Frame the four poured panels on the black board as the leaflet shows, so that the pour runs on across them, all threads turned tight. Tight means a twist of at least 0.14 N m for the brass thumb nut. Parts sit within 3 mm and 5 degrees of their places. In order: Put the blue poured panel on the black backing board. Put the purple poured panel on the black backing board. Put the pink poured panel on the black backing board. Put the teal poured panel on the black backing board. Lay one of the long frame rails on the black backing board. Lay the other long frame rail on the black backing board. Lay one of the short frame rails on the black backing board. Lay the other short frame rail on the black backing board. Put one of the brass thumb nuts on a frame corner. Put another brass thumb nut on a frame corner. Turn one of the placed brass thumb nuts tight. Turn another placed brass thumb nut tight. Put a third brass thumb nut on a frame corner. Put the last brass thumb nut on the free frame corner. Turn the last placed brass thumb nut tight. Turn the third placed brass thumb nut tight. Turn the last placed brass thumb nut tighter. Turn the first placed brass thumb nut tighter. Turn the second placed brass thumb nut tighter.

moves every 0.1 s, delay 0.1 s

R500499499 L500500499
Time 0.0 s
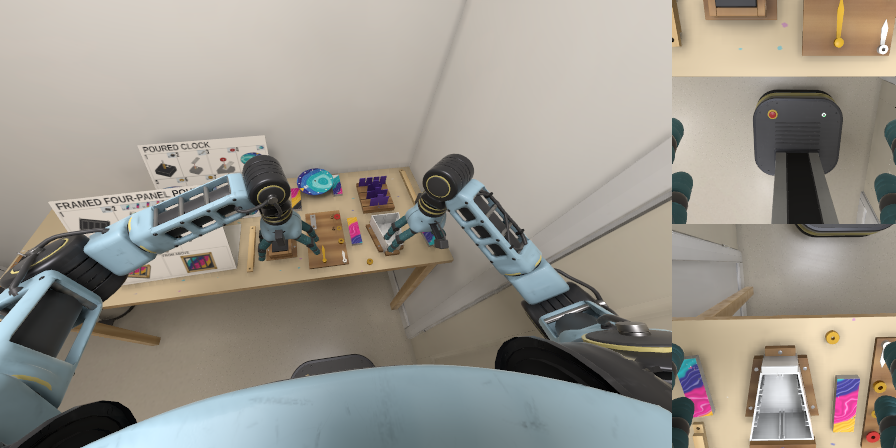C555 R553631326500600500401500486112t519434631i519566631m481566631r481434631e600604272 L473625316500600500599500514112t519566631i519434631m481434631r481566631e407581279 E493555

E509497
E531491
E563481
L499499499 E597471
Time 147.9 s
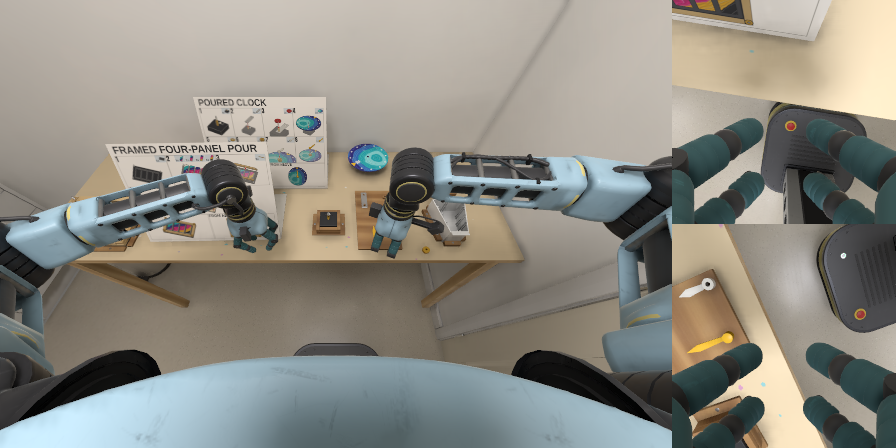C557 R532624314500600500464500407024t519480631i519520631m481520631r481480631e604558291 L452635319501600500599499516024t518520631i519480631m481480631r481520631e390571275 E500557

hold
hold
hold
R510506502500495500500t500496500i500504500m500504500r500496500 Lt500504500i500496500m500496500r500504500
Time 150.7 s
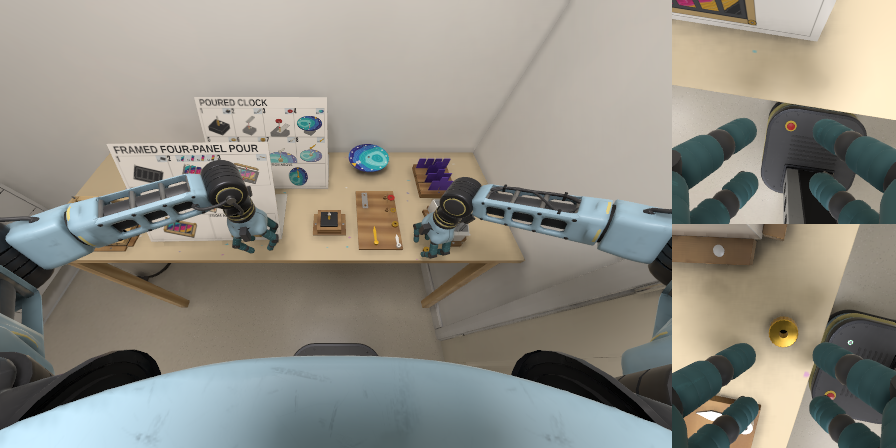C557 R569655327500600500525500403032t519476631i519524631m481524631r481476631e616565277 L452635319501600500599499516032t518524631i519476631m481476631r481524631e390571274 E500557

R500523499
R500516499
R500508499
hold
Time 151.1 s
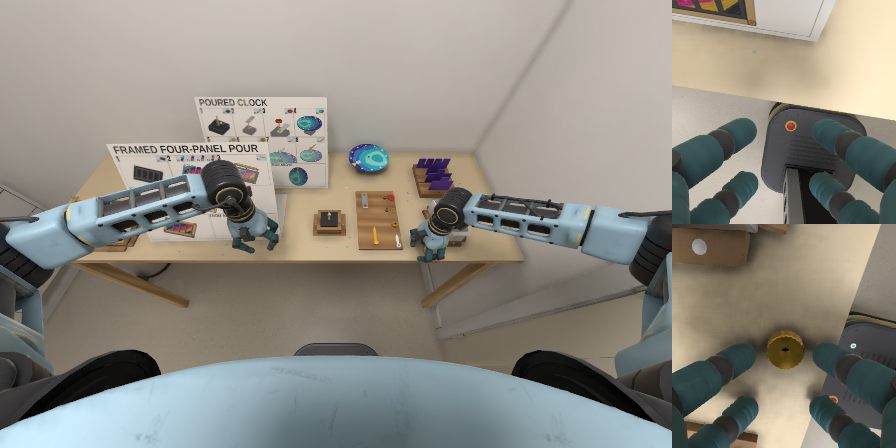C557 R569662327500600500525500403032t519476631i519524631m481524631r481476631e615568278 L452635319501600500599499516032t518524631i519476631m481476631r481524631e390571274 E500557

hold
hold
Rt500511500i500489500m500488500r500512500 L502490502500506500500
L504478505500514500500
R500500499t500511500i500489500m500489500r500512500 L508460511500526500500
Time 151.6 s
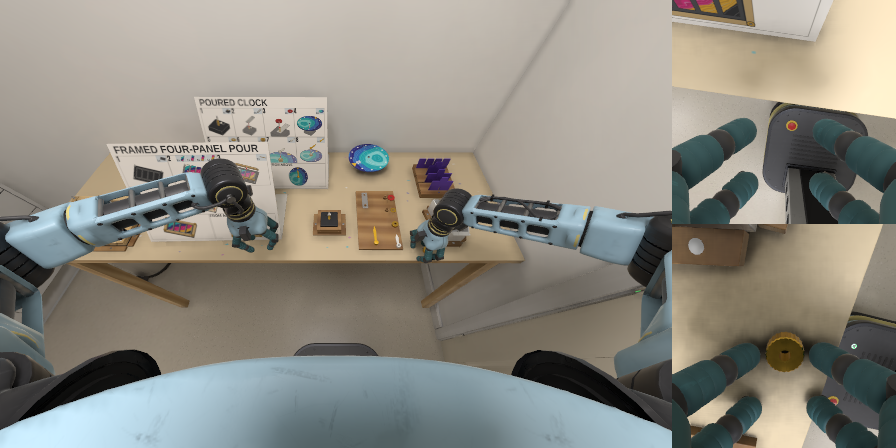C557 R569662327500600500525500403018t519484631i519518631m481516631r481483631e615568279 L453632319501600500599499510032t518524631i519476631m481476631r481524631e390570275 E500557

Rt500501499i500497499m500498499r500502499 L510446516500535500500
Rt500504497i500491496m500494496r500506496 L512436519500542500500
R500499499t500509495i500485493m500489494r500510494 L513431520501545500500
R500489499r500510495 L514431519501545500500
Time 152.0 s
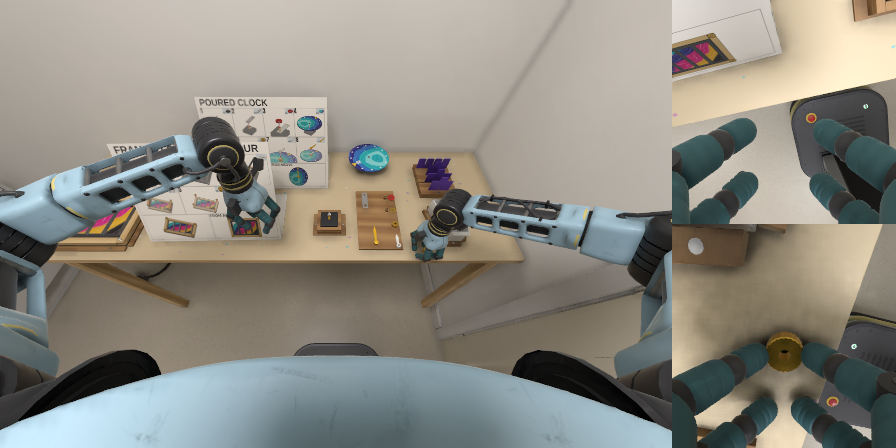C557 R569662327500600500525500403016t519484630i519517631m481508628r481491628e615568278 L456612326501600500594499465032t518524631i519476631m481476631r481524631e394564282 E500557

R499475499t500511497i500485494m500492497r500508497 L513434518500544500500
R496458499500503500500t500510497 L511442515500538500500e519475520
R493444500500507500500e504489497 L509452512500532500500e516471515
R488433501500513500500e505477498 L507465509500523500500e512474510
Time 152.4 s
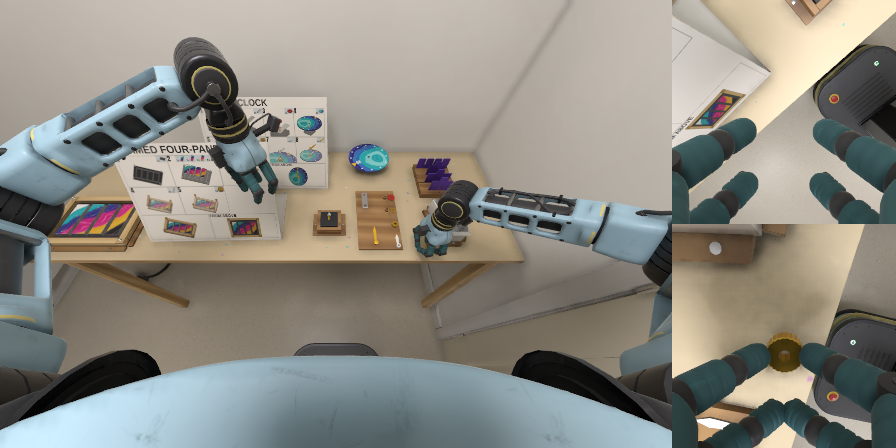C557 R567647327500600501520501402015t519485631i519517630m481506628r481494627e617564276 L461590332501600500564499423032t518524631i519476631m481476631r481524631e400555288 E500557

R483427502500517500500e502475502 L504476506500516500500e509480507
R480426503500519500500e498473506 L502487503e505488503
R479428503499520500500 L500494500e503495502
R481436503499518500500
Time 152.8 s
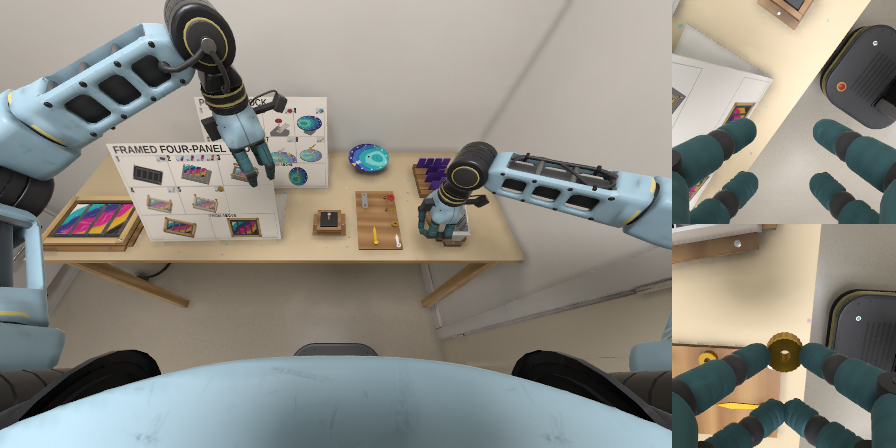C557 R562625328500600502501502400015t519485631i519517630m481506628r481494627e618555276 L462585334501600499555499417032t518524631i519476631m481476631r481524631e402550290 E500557

R484446502499515500500
R489461501499511500500
R493473500499507500500 L500500499
R496485499499504500500
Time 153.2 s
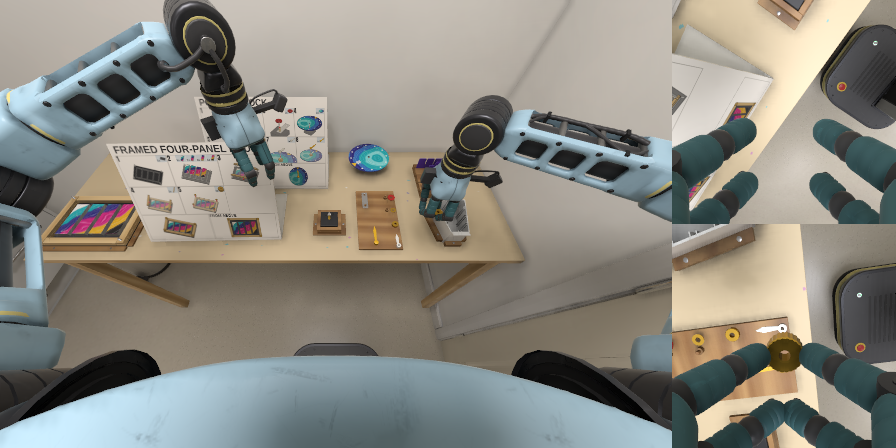C557 R558609328500600501486501401015t519485631i519517630m481506628r481494627e616551279 L462585333501600500556499417032t518524631i519476631m481476631r481524631e402550290 E500557

hold
hold
hold
hold
B503503500
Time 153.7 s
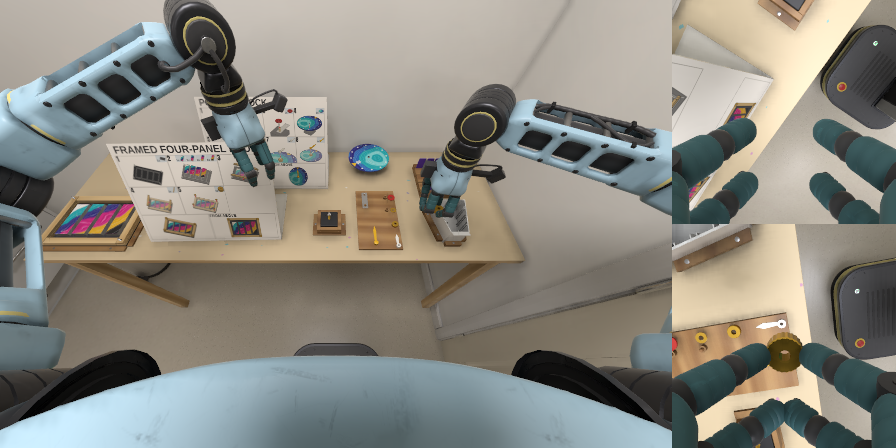C557 R557608329500600500484500401015t519485631i519517630m481506628r481494627e616550279 L462585334501600500556499417032t518524631i519476631m481476631r481524631e402550290 E500557

B507509500
B512517500
B518524500
B523530501
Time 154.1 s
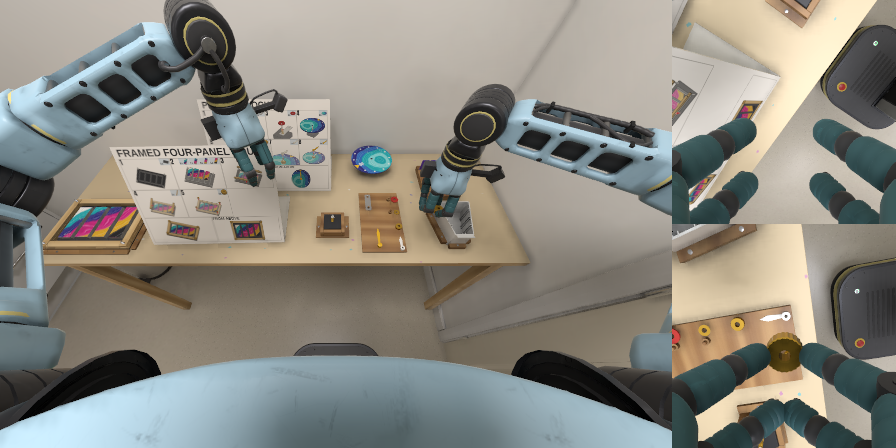C557 R557608329500600500484500401015t519485631i519517630m481506628r481494627e614550280 L461585334501600500556499417032t518524631i519476631m481476631r481524631e400550291 E500557

B527535501
B531540501
B535545500
B538549500
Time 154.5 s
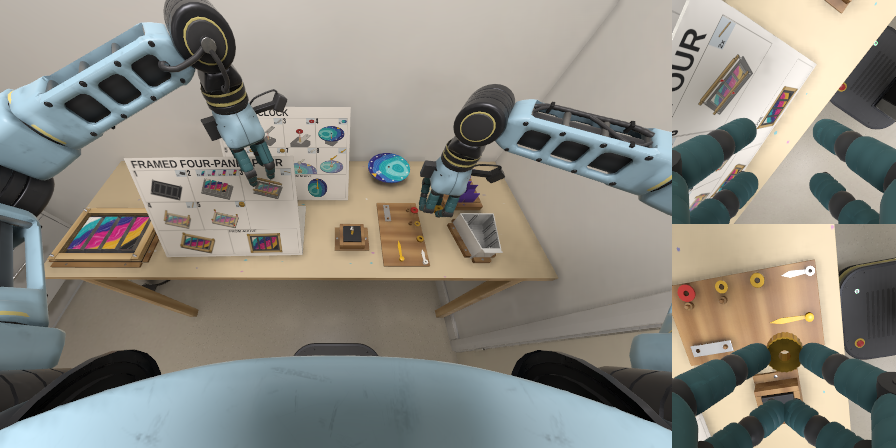C557 R557608329500600500484500401015t519485631i519517630m481506628r481494627e615550280 L462585334501600500556499417032t518524631i519476631m481476631r481524631e401550290 E500557

B540553500
B542555501
B543556501
B544557501
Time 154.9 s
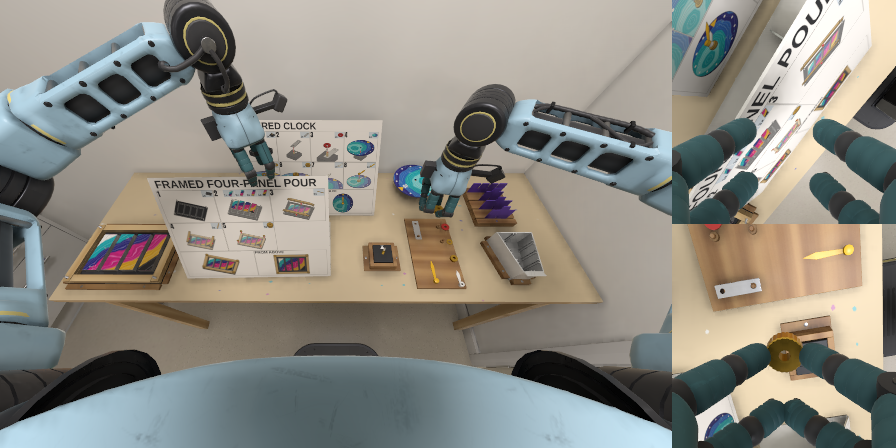C557 R557608329500600500484500401015t519485631i519517630m481506628r481494627e616550279 L462585334501600500556499417032t518524631i519476631m481476631r481524631e402550290 E500557

B543557501
B543556501
B541553501
B539551500
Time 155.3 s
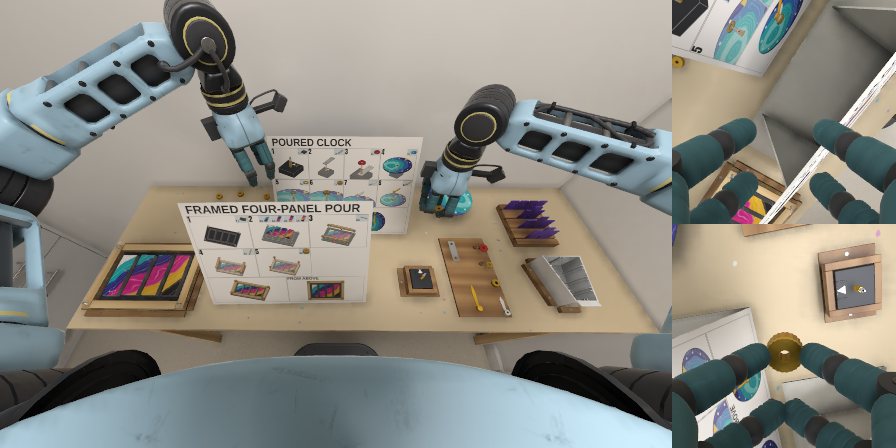C557 R557608328500600500484500401015t519485631i519517630m481506628r481494627e616550279 L462585333501600500556499417032t518524631i519476631m481476631r481524631e402550290 E500557

B536547500
B533543500
B529538501
B525533501
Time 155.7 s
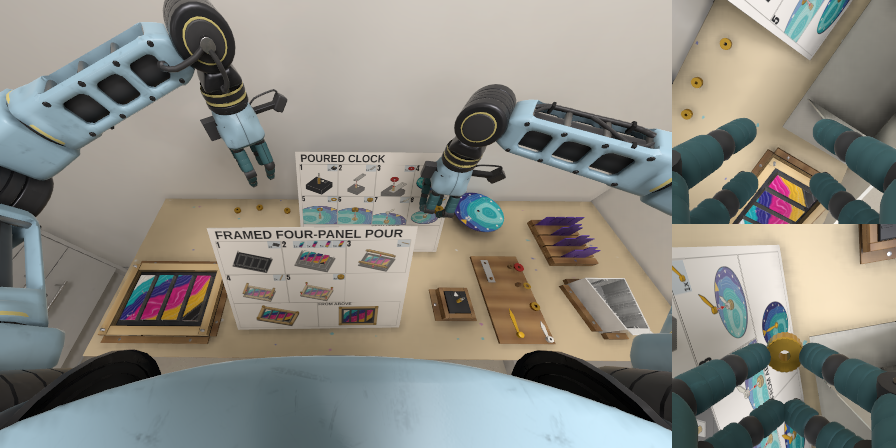C557 R557608328500600500484500401015t519485631i519517630m481506628r481494627e617550278 L462585333501600499556499417032t518524631i519476631m481476631r481524631e402550289 E500557

B521527500
B516521500
B510514500
B505506500
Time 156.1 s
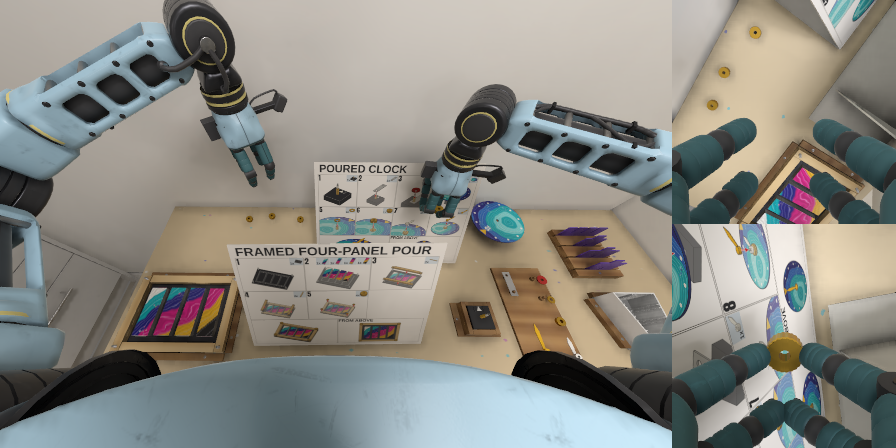C558 R558608328500600500484500401015t519485631i519517630m481506628r481494627e617550278 L462585333501600499556499417032t518524631i519476631m481476631r481524631e403550289 E500557

hold
hold
hold
hold
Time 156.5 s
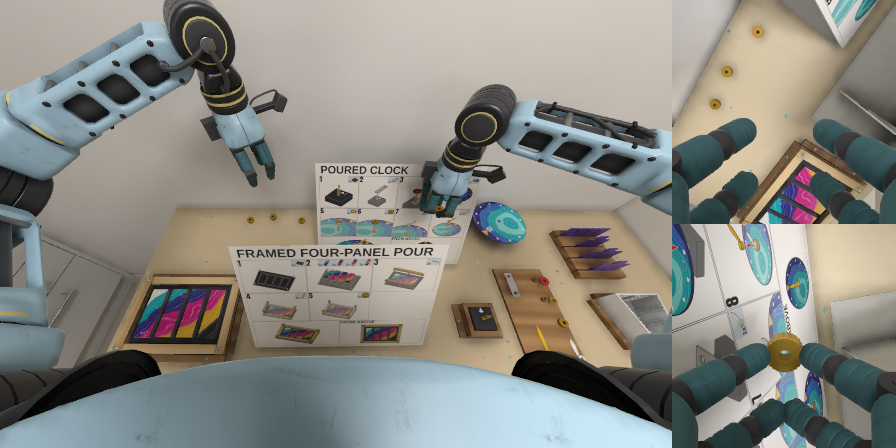C557 R557608329500600500484500401015t519485631i519517630m481506628r481494627e615550279 L462585334501600500556499417032t518524631i519476631m481476631r481524631e401550290 E500557

hold
hold
hold
hold
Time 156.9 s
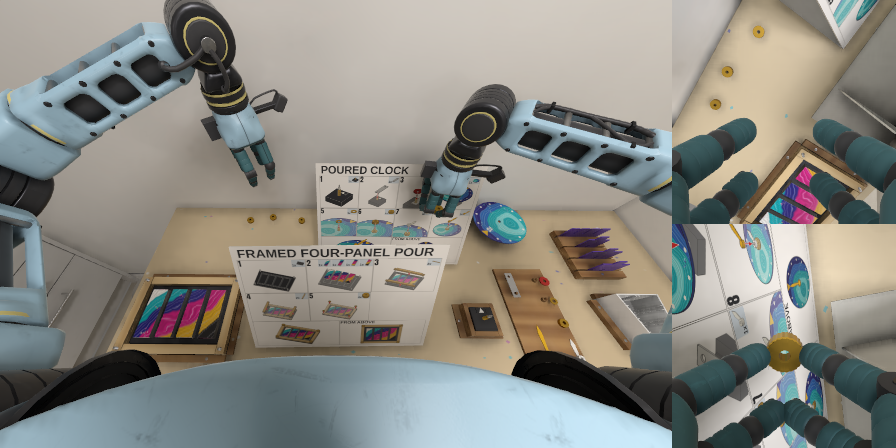C557 R557608328500600500484500401015t519485631i519517630m481506628r481494627e616550279 L462585333501600499556499417032t518524631i519476631m481476631r481524631e402550290 E500557

L501509501500499500500
L502522505500498500500
L504541511500497500500
L506554515500496500500
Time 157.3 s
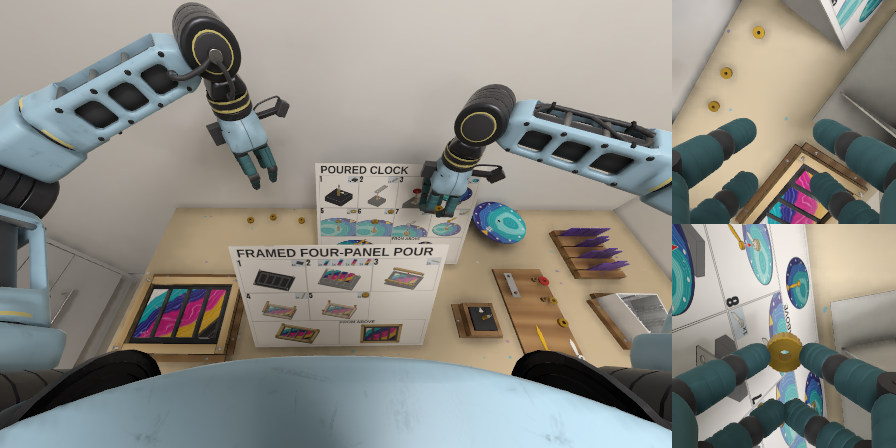C557 R557608329500600500484500401015t519485631i519517630m481506628r481494627e616550279 L463592336501600499557499418032t518524631i519476631m481476631r481524631e402552291 E500557

L508565517501495500500
L509569518501494500500
L509572519501494500500
L508572519501494500500
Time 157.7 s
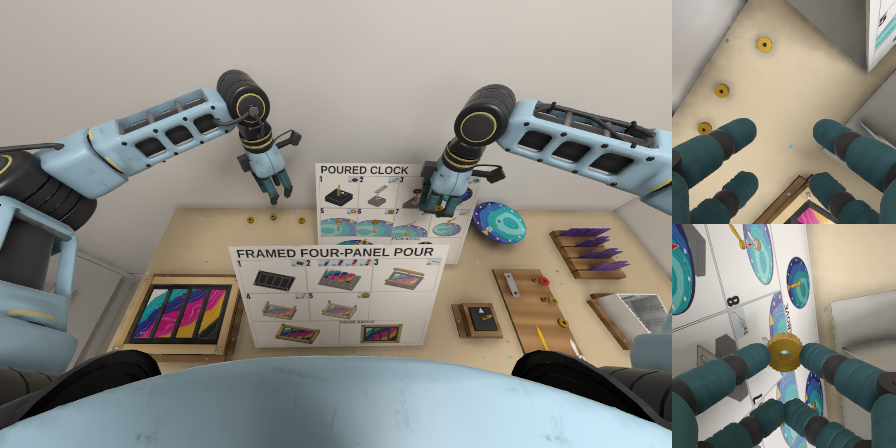C557 R557608328500600500484500401015t519485631i519517630m481506628r481494627e616550279 L465615342500600498563498422032t518524631i519476631m481476631r481524631e407562293 E500557

L508571518501494499500
L507567517502494499500
L506559515502495500500
L505548513502496500500
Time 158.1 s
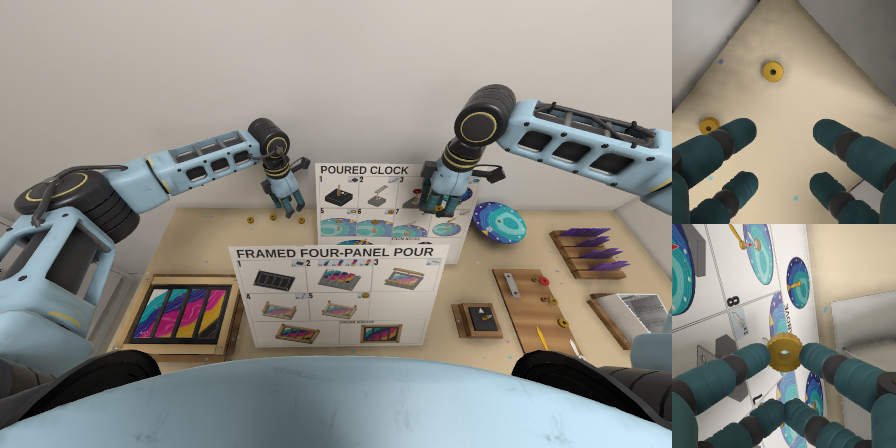C557 R557608328500600500484500401015t519485631i519517630m481506628r481494627e616550279 L468639349501600498568498427032t518524631i519476631m481476631r481524631e415571295 E500557

L504535509502497500500
L503523506
L501512502
L500505500
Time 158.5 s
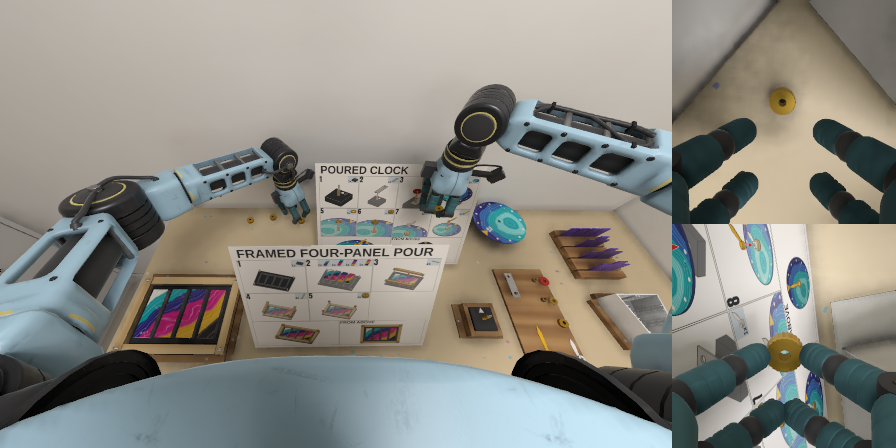C557 R557608328500600500484500401015t519485631i519517630m481506628r481494627e616550279 L469649351500600499570499428032t518524631i519476631m481476631r481524631e419575296 E500557

hold
hold
hold
L499510499
L498520499
